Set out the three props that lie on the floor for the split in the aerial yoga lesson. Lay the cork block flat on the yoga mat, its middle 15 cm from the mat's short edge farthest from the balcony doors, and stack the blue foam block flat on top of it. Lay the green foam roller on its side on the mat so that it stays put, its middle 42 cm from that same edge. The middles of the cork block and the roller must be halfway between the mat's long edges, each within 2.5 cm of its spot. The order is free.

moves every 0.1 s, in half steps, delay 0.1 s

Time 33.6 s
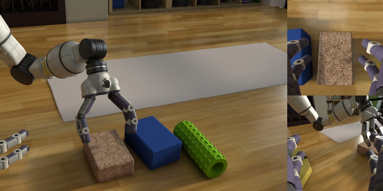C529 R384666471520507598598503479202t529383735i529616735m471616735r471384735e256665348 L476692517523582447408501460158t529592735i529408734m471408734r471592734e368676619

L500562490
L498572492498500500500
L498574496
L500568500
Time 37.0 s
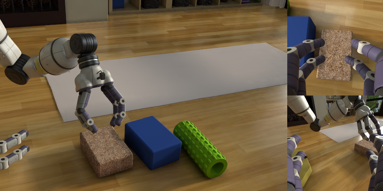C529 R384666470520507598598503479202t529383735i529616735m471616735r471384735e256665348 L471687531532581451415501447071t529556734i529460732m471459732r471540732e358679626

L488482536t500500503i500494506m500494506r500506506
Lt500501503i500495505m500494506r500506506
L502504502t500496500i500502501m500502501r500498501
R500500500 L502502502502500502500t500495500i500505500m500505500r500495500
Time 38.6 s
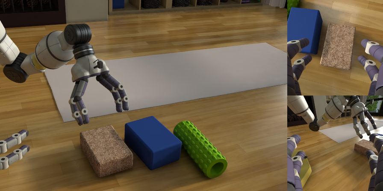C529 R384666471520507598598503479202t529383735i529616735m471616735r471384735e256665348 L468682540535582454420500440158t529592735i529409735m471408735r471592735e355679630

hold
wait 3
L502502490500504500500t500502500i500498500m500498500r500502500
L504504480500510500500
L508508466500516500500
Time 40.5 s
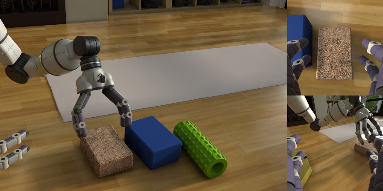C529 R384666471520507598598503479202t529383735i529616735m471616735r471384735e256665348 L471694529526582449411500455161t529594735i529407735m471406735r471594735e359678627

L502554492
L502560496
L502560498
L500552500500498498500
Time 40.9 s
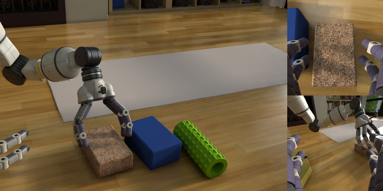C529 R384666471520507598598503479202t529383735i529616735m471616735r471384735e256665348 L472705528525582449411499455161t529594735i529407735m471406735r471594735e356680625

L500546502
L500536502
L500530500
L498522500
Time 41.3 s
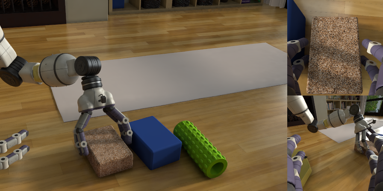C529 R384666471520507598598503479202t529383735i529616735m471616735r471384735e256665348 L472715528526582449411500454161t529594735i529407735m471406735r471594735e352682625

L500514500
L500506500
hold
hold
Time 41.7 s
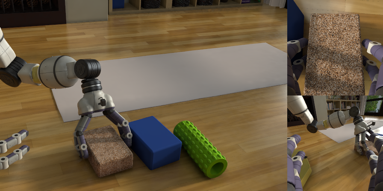C529 R384666471520507598598503479202t529383735i529616735m471616735r471384735e256665348 L472717527526582449411500454161t529594735i529407735m471406735r471594735e350682625

hold
Lt500494500i500504500m500505500r500495500
hold
Lm500505500r500495500
Li500504500m500505500r500495500
Lm500505500r500495500
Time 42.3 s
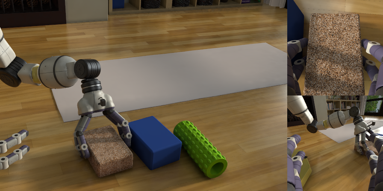C529 R384666471520507598598503479202t529383735i529616735m471616735r471384735e256665348 L472717528526582449411500454153t529588735i529410735m471411734r471589734e350682625

Lt500504499i500504499m500505500r500495500
Li500499499m500500501r500495500
Lt500498500i500504501m500506501r500494501
Lt500486501i500517501m500519501r500482501
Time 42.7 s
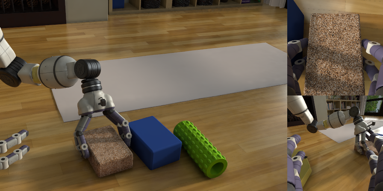C529 R384666471520507598598503479202t529383735i529616735m471616735r471384735e256665348 L472717528526582449411500454153t529591734i529412734m471413734r471586734e350682625

Lt500476501i500533501m500535500r500467500
Lt500473500i500543499m500544498r500457498
Lm500544498r500456498
Li500541498
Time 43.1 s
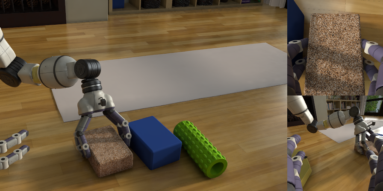C529 R384666471520507598598503479202t529383735i529616735m471616735r471384735e256665348 L472717528526582449411500454144t529584735i529415735m471415735r471584735e350682625

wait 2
L498486500r500457497
L498468502
L498438508500498500500
L498410518500494500500
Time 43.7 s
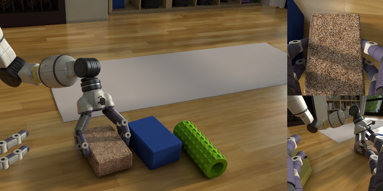C529 R384666470520507598598503479202t529383735i529616735m471616735r471384735e256665348 L471716528526582449411500454144t529584735i529415735m471415735r471584735e351682625

L490392536500490500500
L481394548500488500500
L475400562498484500500
L471414572498482500500
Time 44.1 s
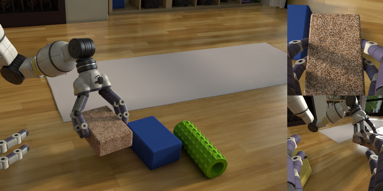C529 R384665470520507598598503479202t529383735i529616735m471616735r471384735e256665348 L468694536531582452416501446144t529584735i529415735m471415735r471584735e352681628

L469426582500478500500
L467434586500476500500
L463446592500474502500
L463456600500472502500
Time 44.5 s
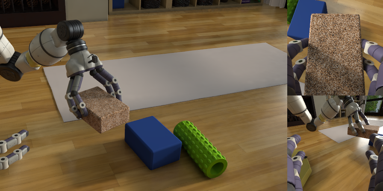C529 R384666470520507598598503479202t529383735i529616735m471616735r471384735e256665348 L462680554540582458427501432144t529584735i529415735m471415735r471584735e346680636

L463470600500472500500
L461480602500472500500
L459492602500472502500
L461500600502470502500
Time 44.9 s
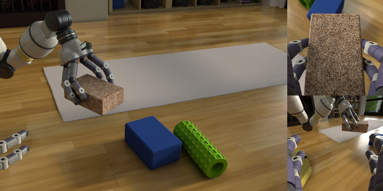C529 R384666470520507598598503479202t529383735i529616735m471616735r471384735e256665348 L454676576548581466443499418144t529584735i529415735m471415735r471584735e333681643

L461510602504470500500
L463516600504470500500
L461524602502470500500
L463526596502470500500e406498509
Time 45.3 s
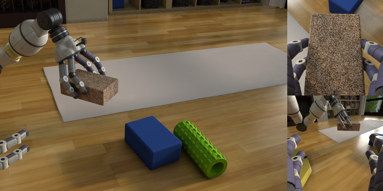C529 R384666470520508598598503479202t529383735i529616735m471616735r471384735e256665348 L446680598553582478462499407144t529584735i529415735m471415735r471584735e314681648

L461530598504470500500
L463530596504470500500
L463530594502472500500
L463530596504470500500
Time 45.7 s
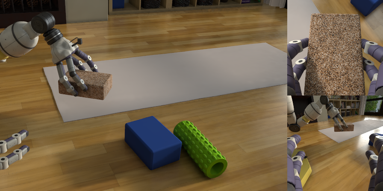C529 R384666470520508598598503479202t529383735i529616735m471616735r471384735e256665348 L438688619557582489482499402144t529584735i529415735m471415735r471584735e293681647

L461530598504470500500
L461526598504470500500e436494479
L461524598504470502500e444496479
L463522598504468500500e454496475
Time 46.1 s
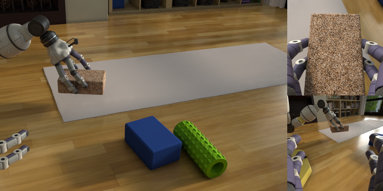C529 R384666470520507598598503479202t529383735i529616735m471616735r471384735e256665348 L430696640558582501503498400144t529584735i529415735m471415735r471584735e277680643

L463522600504468500500e458498474
L463522598504470500500e464500474
L465524588504472500500e472500474
L469526578504474500500e478502474
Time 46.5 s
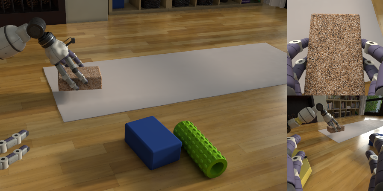C529 R384666470520507598598503479202t529383735i529616735m471616735r471384735e256665348 L422703661556582513525498403144t529584735i529415735m471415735r471584735e268679638

L475526562504480500500e484502476
L481526546504484502500e490504478
L490522524e494502482
L496514510502496500500e494502488
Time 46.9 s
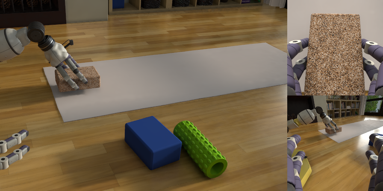C529 R384666471520507598598503479202t529383735i529616735m471616735r471384735e256665348 L418710673553582520537499407144t529584735i529415735m471415735r471584735e264679633

L498504502e496502492
Le500502498
hold
hold
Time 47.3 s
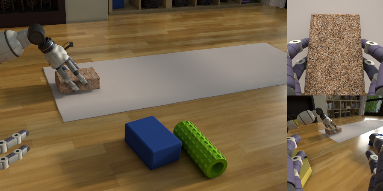C529 R384666471520507598598503479202t529383735i529616735m471616735r471384735e256665348 L417713675553582521538500408144t529584735i529415735m471415735r471584735e263679631

hold
hold
L500490500
hold
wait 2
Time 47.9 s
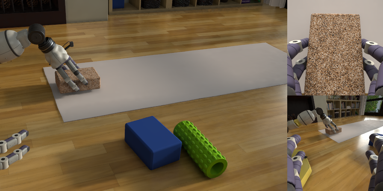C529 R384666471520507598598503479202t529383735i529616735m471616735r471384735e256665348 L417713675553582522538500408144t529584735i529415735m471415735r471584735e264679631

hold
L500496500
L502500502
L502502502
L500500502
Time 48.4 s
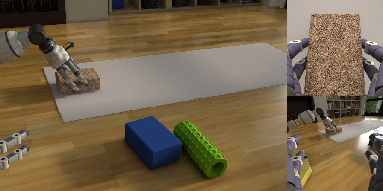C529 R384666471520507598598503479202t529383735i529616735m471616735r471384735e256665348 L418714675553582522538500408144t529584735i529415735m471415735r471584735e264680631

L498500500
L498502500
L498502500
L498500500
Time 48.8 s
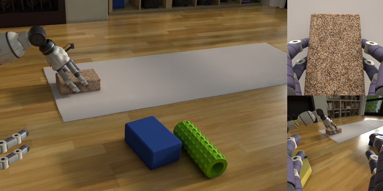C529 R384666471520507598598503479202t529383735i529616735m471616735r471384735e256665348 L418716676553582522538500408144t529584735i529415735m471415735r471584735e264680631

L498502498
L498492500500500500500
hold
hold
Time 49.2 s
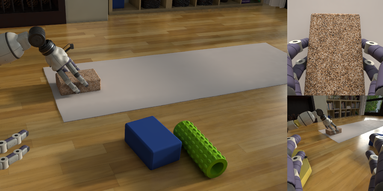C529 R384666471520507598598503479202t529383735i529616735m471616735r471384735e256665348 L418716675553582522538500408144t529584735i529415735m471415735r471584735e263680630

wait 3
L502500500t500483500i500527500m500528500r500471500
Lt500496501i500506501m500507501r500493501
Lt500502500i500499500m500499500r500502500
Lt500504500i500497500m500497500r500503500
L500500500t500507500i500494500m500494500r500506500
Lt500516500i500481500m500481500r500518500
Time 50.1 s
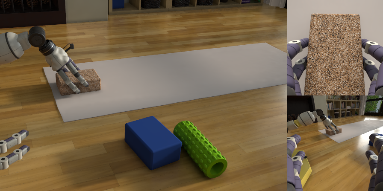C529 R384666471520507598598503479202t529383735i529616735m471616735r471384735e256665348 L418716676553582522538500408149t529587735i529413735m471413735r471587735e263680630

Lt500516500i500485500m500484500r500516500
Lt500510499i500491499m500491499r500510499
hold
L500500500t500499500
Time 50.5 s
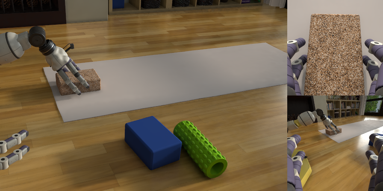C529 R384666470520507598598503479202t529383735i529616735m471616735r471384735e256665348 L418716676553582522538500408181t529604735i529397735m471397735r471603735e263680630

Lt500499500
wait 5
L500500498
L498502498
hold
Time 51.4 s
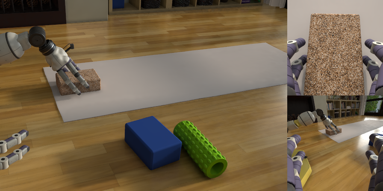C529 R384666471520507598598503479202t529383735i529616735m471616735r471384735e256665348 L418716675553582522538500408180t529602735i529397734m471398734r471603734e263680630

hold
L502484500
L502466500
L504444496
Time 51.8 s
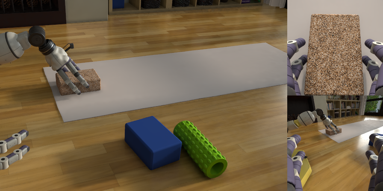C529 R384666471520507598598503479202t529383735i529616735m471616735r471384735e256665348 L418714675553582522538500408180t529602735i529397734m471398734r471603734e263680630

L510430488500504502500e528498534
L524420470500510502500e543498548
L537424454500514502500e555500551
L551440437500520502500e565502547
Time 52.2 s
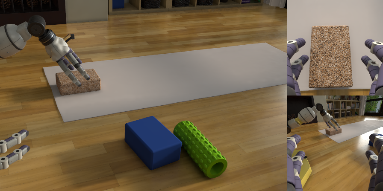C529 R384666471520507598598503479202t529383735i529616735m471616735r471384735e256665348 L422699671554581520534500406180t529602735i529397734m471397734r471603734e268679636

L561456425498524502500e570502543
L563474421498526502500e570504535
L565480419498528500500e570504529
L565484417498528500500e570502525
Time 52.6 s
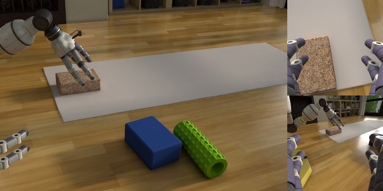C529 R384666471520507598598503479202t529383735i529616735m471616735r471384735e256665348 L434690655556582511518501402180t529603735i529397734m471397734r471603734e283680644

L569484415496530500500e576502521
L567488417496528500500e574500517
L565492415496528498500e572500513
L565490415498528498500e574498509
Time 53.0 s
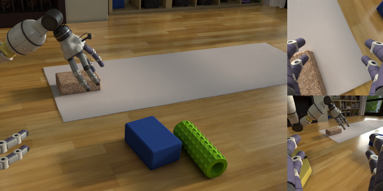C529 R384666471520507598598503480202t529383735i529616735m471616735r471384735e256665348 L449687636556583500498501400180t529603735i529397734m471397734r471603734e300680649

L567490415498528498500
L569490415496530498500
L567494415496530500500
L567494415496528498500
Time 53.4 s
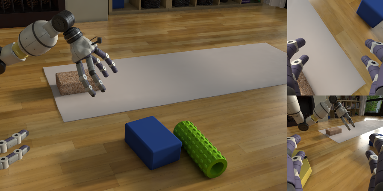C529 R384666471520507598598503480202t529383735i529616735m471616735r471384735e256665348 L463686617555583488477501403180t529603735i529397734m471397734r471603734e317680650

L567492417496528498500
L569494415496528498500
L569494415498528498500
L567496413498528498500
